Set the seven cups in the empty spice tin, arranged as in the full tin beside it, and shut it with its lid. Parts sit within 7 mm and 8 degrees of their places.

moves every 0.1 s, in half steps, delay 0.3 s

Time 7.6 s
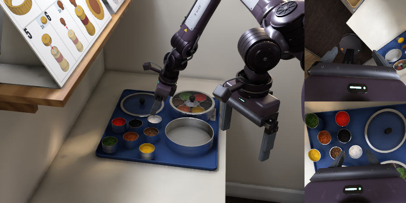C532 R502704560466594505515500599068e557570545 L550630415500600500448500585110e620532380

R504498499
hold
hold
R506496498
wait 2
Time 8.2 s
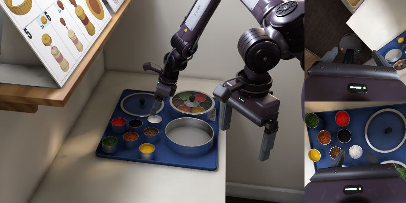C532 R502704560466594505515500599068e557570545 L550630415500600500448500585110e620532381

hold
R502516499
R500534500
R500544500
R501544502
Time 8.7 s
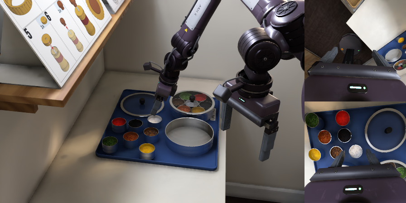C532 R503704559466594505515500599068e557571545 L550630415500600500448500585110e620532381

R503538501
R504528499500500500460
R504516499500500500460
R502506499501500502460
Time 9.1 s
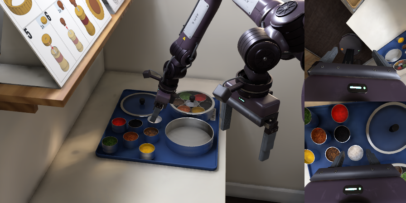C532 R502714560466594505515500599068e555580548 L550630415500600500448500585110e620532381

hold
R504498499500500500460
R502498499500500500490
R502498499500500500490
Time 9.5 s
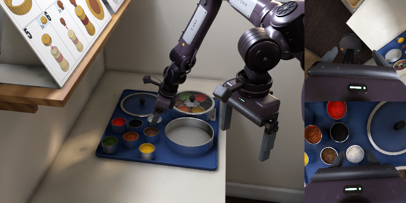C532 R502718560466594505515500599056e555582548 L550630415500600500448500585110e620532380

R502498499500500500490
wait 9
R503470501
R504444499
R517432488
R538436476
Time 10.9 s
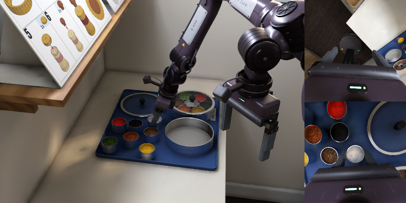C532 R503717559466594505515500599055e555580548 L550630415500600500448500585110e620532381

R560454461
R577478449
R586490443
R584492444
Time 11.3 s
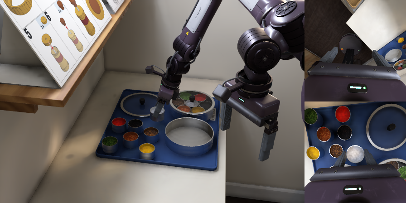C532 R508703556466594506515500599055e558566544 L550630415500600500448500585110e620532381

R575496449500502500500
R562502458
R545508471
R532514482
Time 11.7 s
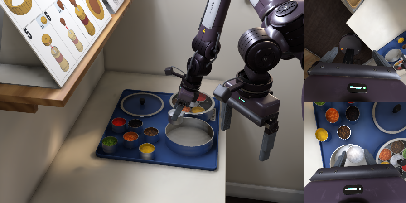C532 R526701543466594506516500599055e560560541 L550630415500600500448500585110e620532381

R516510490
R508502497
hold
hold
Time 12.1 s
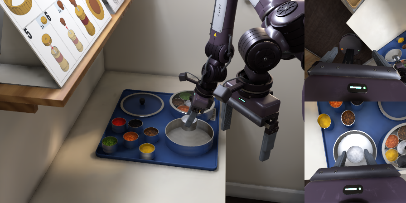C532 R534704538466594506516500599055e560563542 L550630415500600500448500585110e620532381

R499512498
R499530496
R501544497
R502546499
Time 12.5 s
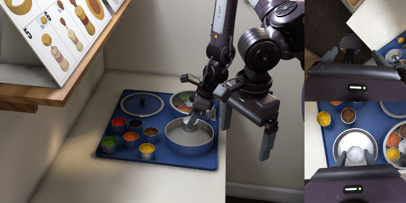C532 R535704538466594506516500599055e560563542 L550630415500600500448500585110e620532381

R502538499
R504526499500500500510
R504514499500500500503
hold
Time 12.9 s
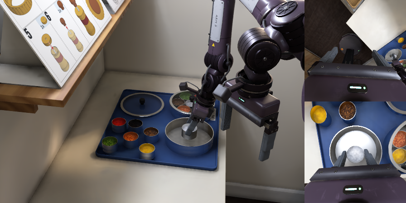C532 R534714537466594506516500599055e557574547 L550630415500600500448500585110e620532381

hold
hold
hold
hold
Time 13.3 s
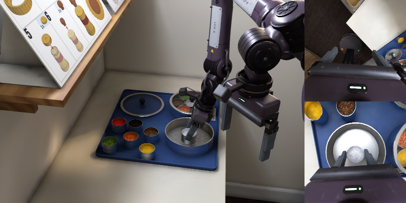C532 R534717537466594506516500599055e556576547 L550630415500600500448500585110e620532381

hold
hold
R502472499
R498446501500500500510
R476442509
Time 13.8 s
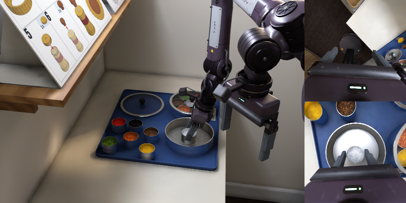C532 R534717537466594506516500599058e556576547 L550630415500600500448500585110e620532381

R446454515
R422474524
R408492529
R405498530
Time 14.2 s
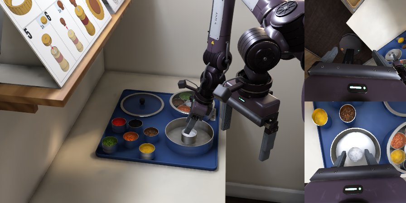C532 R530707539466594506516500599068e559565544 L550630415500600500448500585110e620532381

R404498529
R406496528
R411498526
R423504524
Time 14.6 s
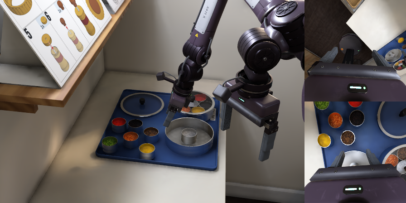C532 R509705545467594506516500599068e558569545 L550630415500600500448500585110e620532381

R437510519
R458516513
R477518508
R491510503
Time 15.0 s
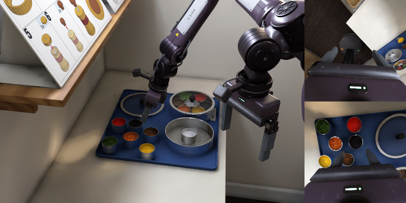C532 R490706551467594505516500599068e555578547 L550630415500600500448500585110e620532381

hold
hold
hold
R500514500
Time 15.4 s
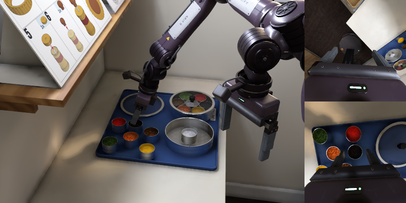C532 R484709552467594506516500599068e554583548 L550630415500600500448500585110e620532380

R500532500
R502536499
R502528499501500502460
R502516499500500500460
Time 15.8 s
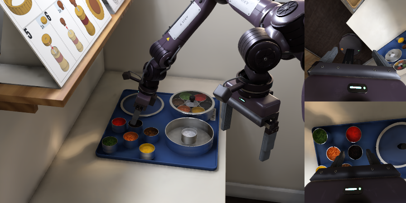C532 R484712552466594506516500599068e553586548 L550630415500600500448500585110e620532381

R504506499500500500460
hold
R504498499500500500460
R502498499500500500490
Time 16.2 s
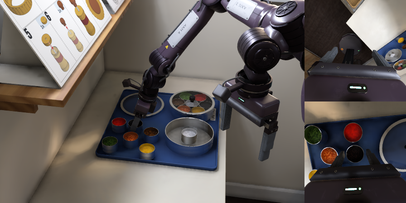C532 R484718552466594506516500599067e553591549 L550630415500600500448500585110e620532380

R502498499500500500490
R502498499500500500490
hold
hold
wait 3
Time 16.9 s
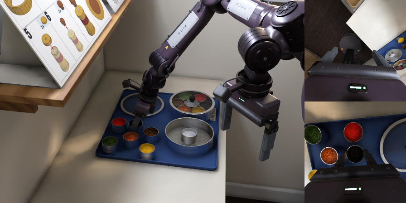C532 R484718552467594506516500599055e553591549 L550630415500600500448500585110e620532381

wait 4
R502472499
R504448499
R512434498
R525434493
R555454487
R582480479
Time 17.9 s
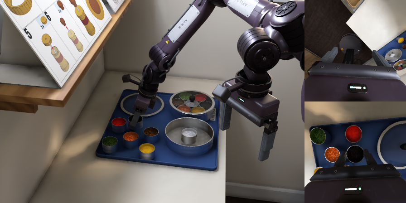C532 R485709552467594506516500599056e554582548 L550630415500600500448500585110e620532381

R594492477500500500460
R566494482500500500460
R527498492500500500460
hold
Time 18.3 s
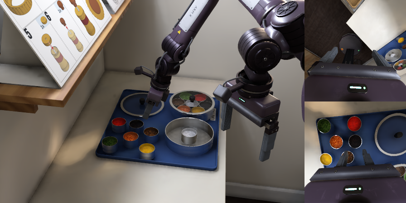C532 R500702548466594506516500599045e558569545 L550630415500600500448500585110e620532381

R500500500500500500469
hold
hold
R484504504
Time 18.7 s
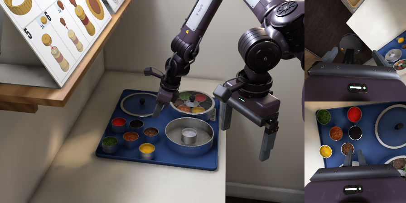C532 R504702547466594506516500599009e558568545 L550630415500600500448500585110e620532381

R465512509500500500540
R451518511500500500540
R443520514500500500540
R451518511500500500540
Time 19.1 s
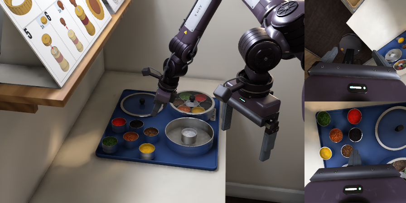C532 R499704548466594506516500599000e557571545 L550630415500600500448500585110e620532381

R463514509501500502540
R473508508501500502540
R482502504500500500539
R494500500
